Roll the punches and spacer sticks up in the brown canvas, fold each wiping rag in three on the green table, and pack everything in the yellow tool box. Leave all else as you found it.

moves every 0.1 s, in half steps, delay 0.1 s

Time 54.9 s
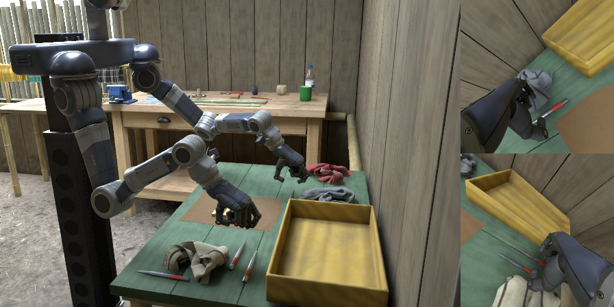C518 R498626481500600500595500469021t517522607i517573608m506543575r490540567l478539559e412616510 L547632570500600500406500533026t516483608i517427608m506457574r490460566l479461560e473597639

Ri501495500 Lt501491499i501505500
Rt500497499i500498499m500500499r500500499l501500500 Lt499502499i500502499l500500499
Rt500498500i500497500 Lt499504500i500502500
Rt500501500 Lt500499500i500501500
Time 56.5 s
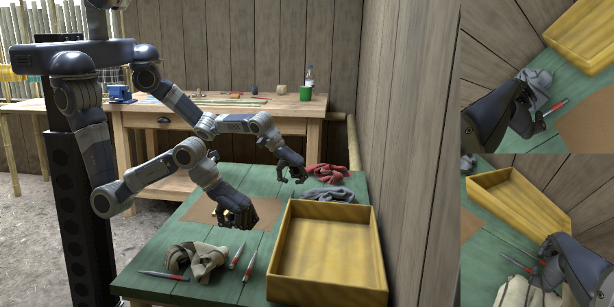C518 R498628481500600500595500469012t517528606i517566608m506543574r490540566l479539560e411616511 L548634571500600500405500532012t517472607i517434608m506456574r490460566l479461560e473597639

R498504501 L498502501
R498504501 L498502501500498500500
R498504501 L498504501
R498504501 L498504501
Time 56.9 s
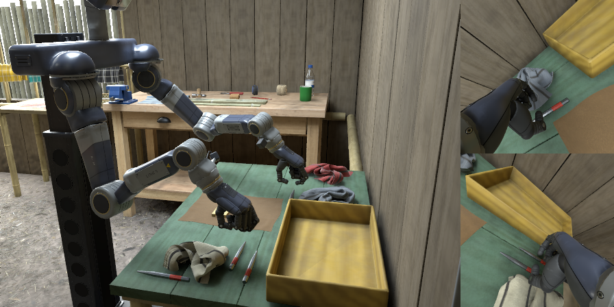C518 R498629481500600500595500469012t517528606i517566608m506543574r490540566l479539560e410616511 L548634571500600500405500530012t517472607i517434608m506456574r490460566l479461560e473597639

R498504501 L498504501500498500500
R498504501 L498504501
R498504501 L498506501
R497508500 L498508501
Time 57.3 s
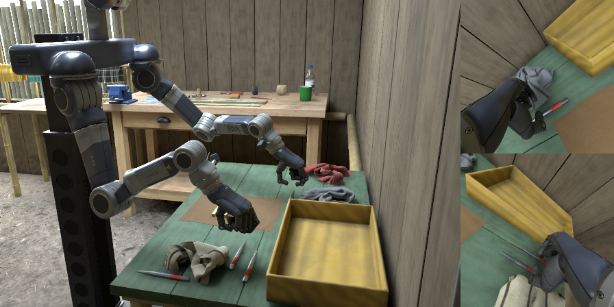C518 R498630481500600500595500469012t517528606i517566608m506543574r490540566l479539560e410617512 L548636571500600500404500530012t517472607i517434608m506456574r490460566l479461560e473598639

R497510500 L498508501
R498512501 L498508501
R498514501 L498508501
R498514501 L498508501
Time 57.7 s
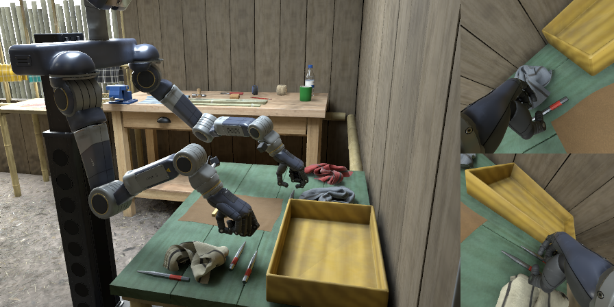C518 R498633481500600500595500469012t517528606i517566608m506543574r490540566l479539560e409617512 L548638571500600500404500530012t517472607i517434608m506456574r490460566l479461560e472598639

R498514501 L497508500
R498514501 L497508500
R497514500 L498506501
R497514500 L498506501
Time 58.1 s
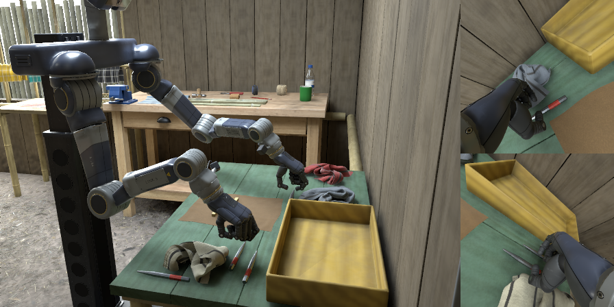C518 R498636482500600500595500469012t517528606i517566608m506543574r490540566l479539560e408618513 L548640571500600500404500530012t517472607i517434608m506456574r490460566l479461560e471599638

R498514501 L498508501
R498512501 L497508500
R498510501 L497506500
hold
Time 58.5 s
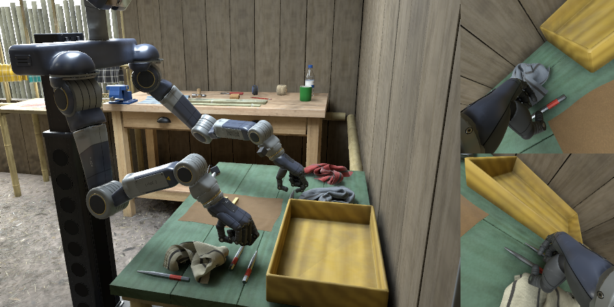C518 R498639482500600500595500469012t517528606i517566608m506543574r490540566l479539560e407618514 L548642571500600500404500530012t517472607i517434608m506456574r490460566l479461560e471599638

L498500501
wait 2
R500500500
R500502500 L498500501
R497508500 L498504501
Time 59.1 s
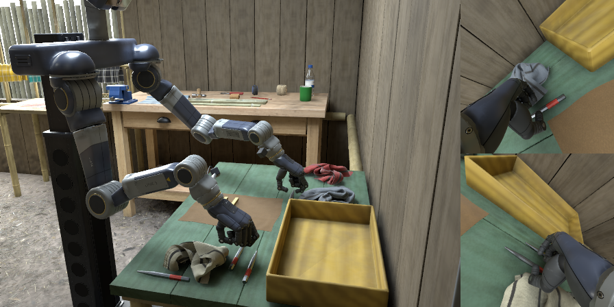C518 R498640482500600500595500469012t517528606i517566608m506543574r490540566l479539560e406618514 L548642571500600500404500530012t517472607i517434608m506456574r490460566l479461560e471599638

R497512500 L498508501
R497516500 L498512501
R498518501 L498514501
R497518500 L498514501
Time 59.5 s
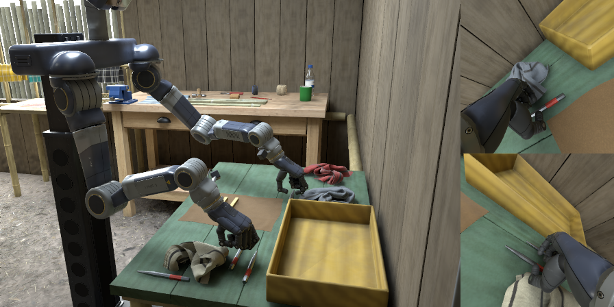C518 R498643481500600500595500469012t517528606i517566608m506543574r490540566l479539560e405618515 L548644571500600500404500530012t517472607i517434608m506456574r490460566l479461560e470600638

R499518498 L498514501
R497516500 L498514501
R498514501 L497510500
R498510501 L496504501
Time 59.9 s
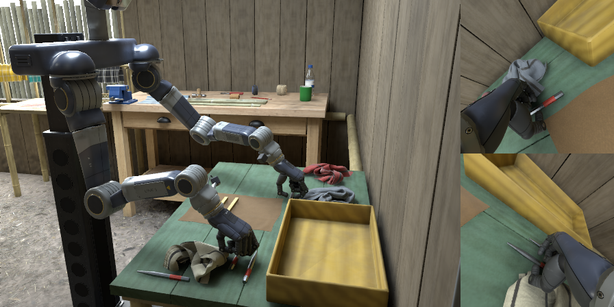C518 R498647481500600500595500469012t517528606i517566608m506543574r490540566l479539560e404619516 L548647571500600500404500530012t517472607i517434608m506456574r490460566l479461560e470601638

L498502501
L498500501
hold
hold
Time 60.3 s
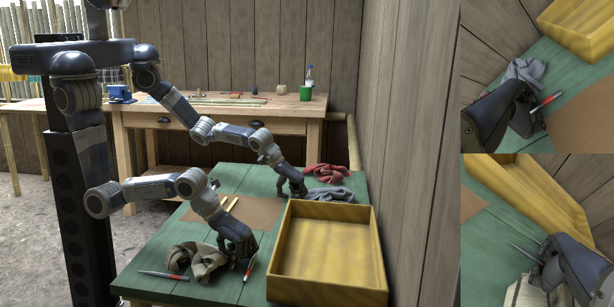C518 R498648481500600500595500469012t517528606i517566608m506543574r490540566l479539560e404619516 L548648571500600500404500530012t517472607i517434608m506456574r490460566l479461560e469601638

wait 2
R500500500 L498500501
L498502501
R498502501
L497502500
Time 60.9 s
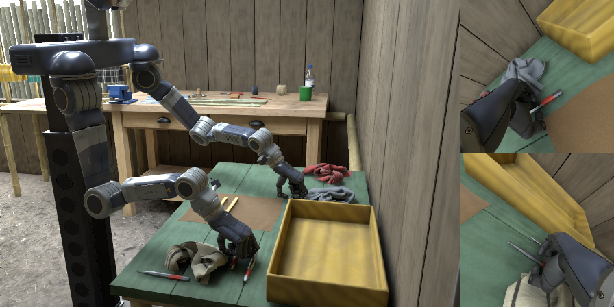C518 R498648481500600500595500469012t517528606i517566608m506543574r490540566l479539560e404619516 L548649571500600500404500530012t517472607i517434608m506456574r490460566l479461560e469601638

hold
L500502500
R497500500 L500502500
hold
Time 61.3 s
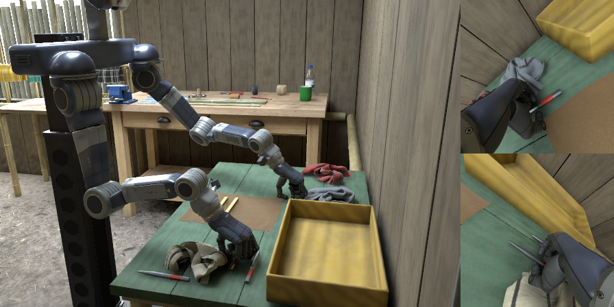C518 R498649481500600500595500469012t517528606i517566608m506543574r490540566l479539560e404619516 L548649571500600500404500530012t517472607i517434607m506456574r490460566l479461560e469601637

hold
hold
Rt500505500i500495500 Lt500495500i500505501
hold
Ri500495500
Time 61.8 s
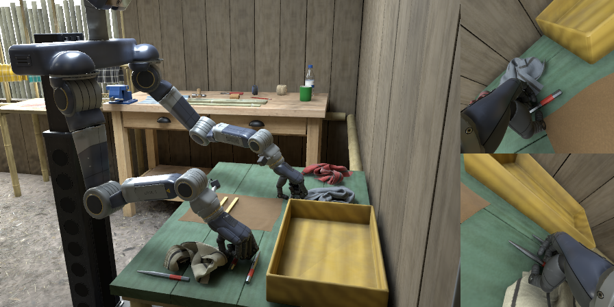C518 R498649481500600500595500469007t517531606i518563608m506543574r490540566l479539560e404619516 L548649571500600500404500530007t517469607i518437608m506456574r490460566l479461560e469601637

Ri500495500 Li501505500
Ri501495500 Li501505500
Rt500501500i501495500 L497500503t501498500i501505500
Rt500502500i501494500 Lt500497500i500505500
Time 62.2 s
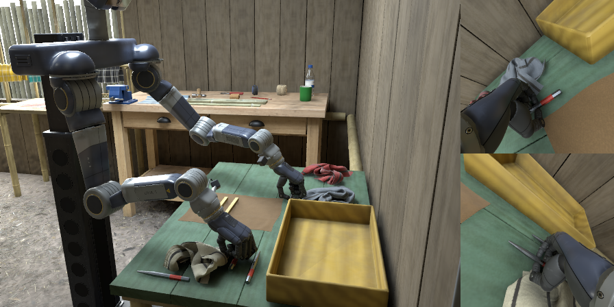C518 R498649481500600500595500469003t517533606i518559608m506543574r490540566l479539560e404619516 L548649571500600500404500530003t517467607i519441608m506456574r490460566l479461560e469601637

Rt500503500i500497500 Lt500501499i500501499
R498500501t500501499i500497498r500500499 Lt500498498i500503498m500500499r500500499l500500499
R498502501t501504498i501495497m500500497r500500497l500500497 Lt501496498i501505498m500500497r500500497l500500497
Rl501500497 Ll501500497
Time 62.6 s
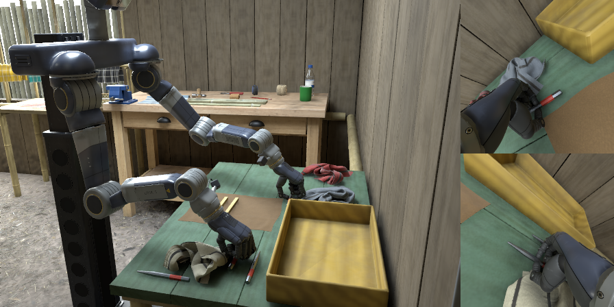C518 R498649481500600500595500469001t517534606i518557608m506543574r490540566l479539560e404619516 L548649571500600500404500530002t517467606i519443607m506456574r490460566l479461559e469601637

R498502501m500500497r500500497 Lm500500497r500500497
Rm500500497r500500497l501501498 Lt500496498m500500497r500500497l501499498
R498502501m500500497r500500497l500500498 Lm500500497l500500498
Rm500500497r500500497l500500498 Lm500500497r500500497l500500498
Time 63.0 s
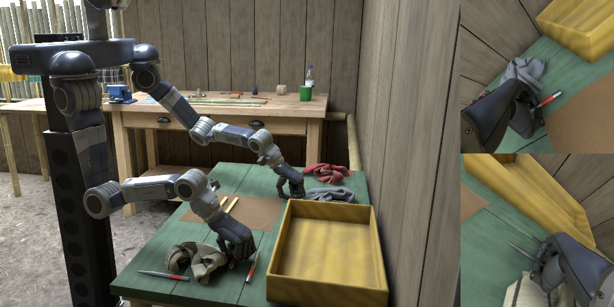C518 R498649481500600500595500469001t518534606i519556608m506543569r490540561l479540556e404619516 L548649571500600500404500530001t517466606i519444608m506456569r490460561l479460555e469601637

Rm500500497r500500497l500500498 L499502498m500500497r500500497l500500498
hold
Rm500501498r500501498l500501498 Lm500500497r500499498l500499498
L498500501
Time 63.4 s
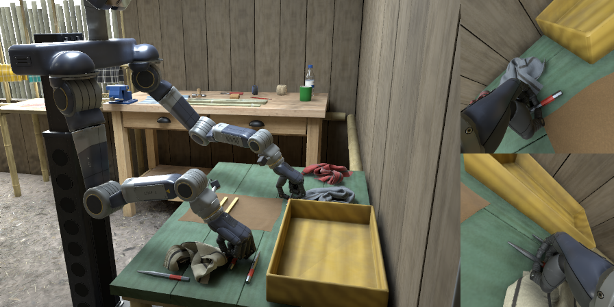C518 R498649481500600500595500469001t518534606i519556608m506544566r490540559l479540554e404619516 L548649571500600500404500530001t517466606i519444608m506456566r490460559l479460553e469601637

hold
Rm500500499r499502499l500501499 L498502501m500499499r499498499l500499500
hold
hold
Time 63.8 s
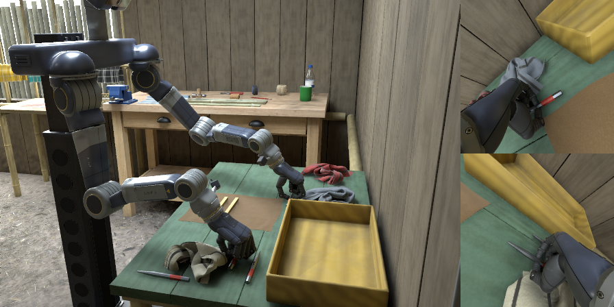C518 R498649481500600500595500469001t518534606i519556608m506544565r490542557l478541552e404619516 L548649571500600500404500530001t517466606i519444608m506456564r490458557l478459552e469601637

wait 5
L498500501
R498500501 L498498501
R498494501 L498494501
R498488501 L498486501
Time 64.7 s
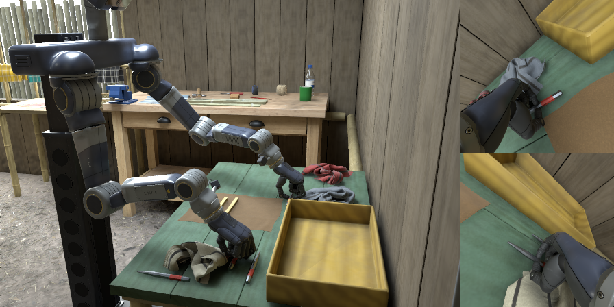C518 R498649481500600500595500469001t518534606i519556608m506544564r490542557l478541552e404619516 L548649571500600500404500530001t517466606i519444608m506455564r490458557l478458552e469601637

R498482501 L500480500
R498478501 L497478500
R497478500 L497476500
R499478498 L498476501
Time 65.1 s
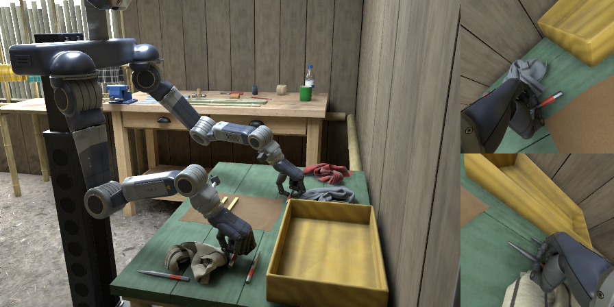C518 R498645481500600500595500469001t518534606i519556608m506544564r490542557l478541552e405619516 L548645571500600500404500530001t517466606i519444608m506455564r490458557l478458552e470601638

R500478500 L498478501
R498478501 L498480501
R498480501 L498480501
R498484501 L498482501
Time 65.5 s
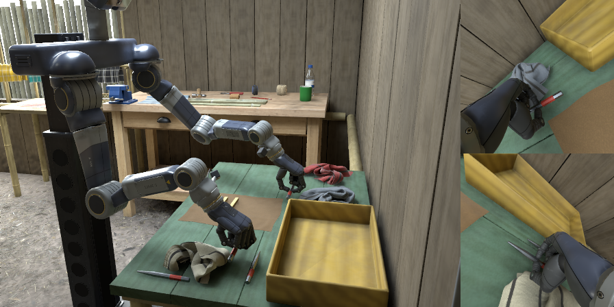C518 R498641481500600500595500469001t518534606i519556608m506544564r490542557l478541552e406618515 L548641571500600500404500530001t517466606i519444608m506455564r490458557l478458552e470600638

R498488501
L500494500
hold
hold
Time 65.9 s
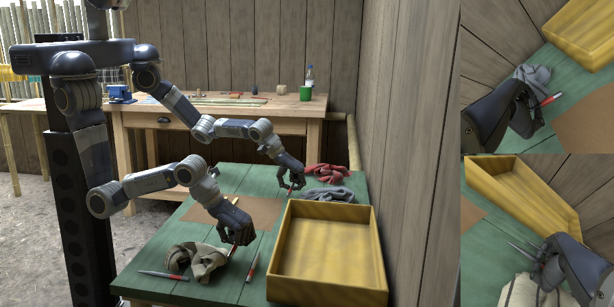C518 R498640481500600500595500469001t518534606i519556608m506544564r490542557l478541552e407618514 L548639571500600500404500530001t517466606i519444608m506455564r490458557l478458552e471599638

hold
L494498500
L489498499
L478498496
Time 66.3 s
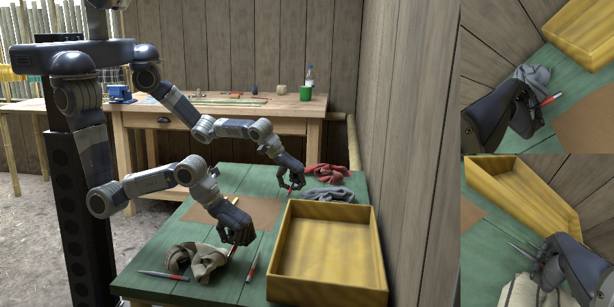C518 R498640481500600500595500469001t518534606i519556608m506544564r490542557l478541552e407618514 L547639571500600500405500530001t517466606i519444608m506455564r490458557l478458552e471600638

L464498492
L450498488
L442498485
L437500483500502500500e479516503
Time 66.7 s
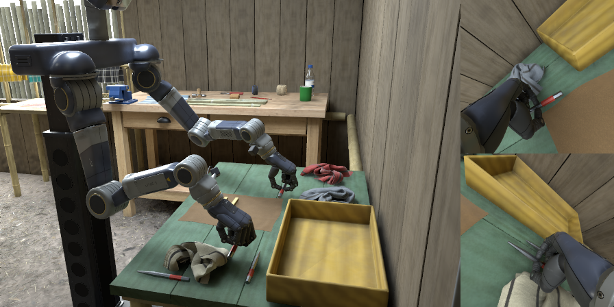C518 R498640481500600500595500469001t518534606i519556608m506544564r490542557l478541552e407618514 L539639569500600500404500530001t517466606i519444608m506455564r490458557l478458552e467603639

L437500483e480516504
L439498484e479516500
L437498483
L437500483
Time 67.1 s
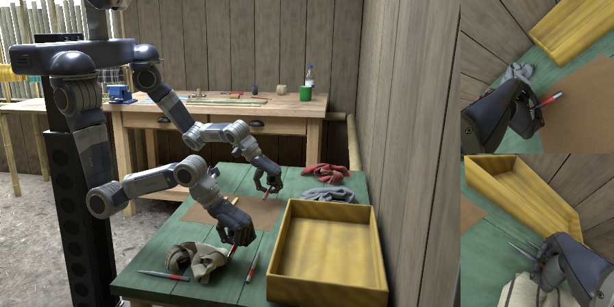C518 R498640481500600500595500469001t518534606i519556608m506544564r490542557l478541552e407618514 L526639565500600500405500530001t517466606i519444608m506455564r490458557l478458552e462607639

L437500483
L437498483
L437498483
L436500484
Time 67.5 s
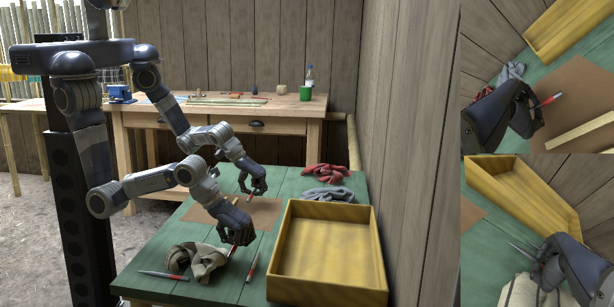C518 R498640481500600500595500469001t518534606i519556608m506544564r490542557l478541552e407618514 L512639561500600500405500530001t517466606i519444608m506455564r490458557l478458552e456611638

L436500484501502502500e482510495
L439500484e486508496
L444500485
L451504487
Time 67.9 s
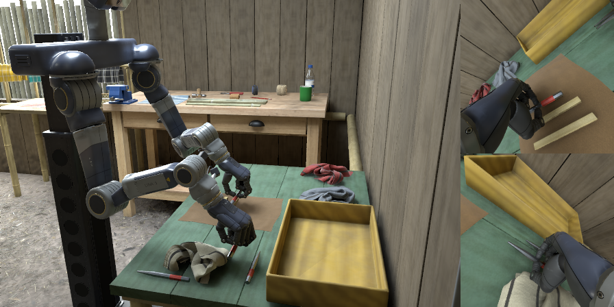C518 R498640481500600500595500469001t518534606i519556608m506544564r490542557l478541552e407618514 L498640557500600500405500531001t517466606i519444608m506455564r490458557l478458552e449614637

L462508490
L473512494
L483514496
L492514499
